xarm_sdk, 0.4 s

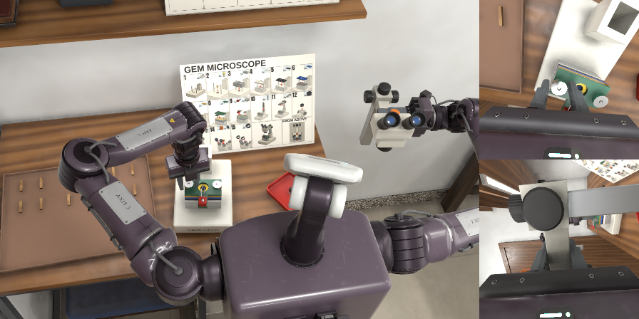R 483 -348 345, 15 99 0, 0 0 -100, 30. L 486 163 138, 0 0 -100, 13 -99 0, 33. Base. Camera -357 224 1404, 58 -14 -81, -17 -98 4
right.set_servo_cartesian([482.6, -347.6, 344.7, -90.2, -0.1, -8.7])
right.set_gripper_position(230)
left.set_servo_cartesian([486.2, 162.9, 137.6, 179.9, 0.1, 7.7])
left.set_gripper_position(255)
base.move(0.0, 0.0, 0.0)

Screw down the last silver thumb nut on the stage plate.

right.set_servo_cartesian([482.0, -347.0, 348.0, -90.1, 0.1, -8.7])
right.set_gripper_position(0)
left.set_servo_cartesian([485.4, 162.6, 137.6, 180.2, -0.1, -42.8])
left.set_gripper_position(0)
base.move(-0.1, 0.2, 0.0)
